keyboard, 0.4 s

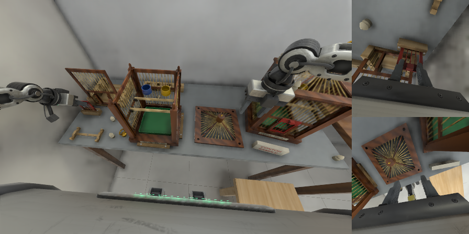R 283 350 269, 0 100 0, 96 0 -27, 54. L -488 449 398, 4 86 51, -100 0 8, 34. Base. Head 4 55. Camera 552, 0 82 58, 100 0 0

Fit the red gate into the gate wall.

L> x34
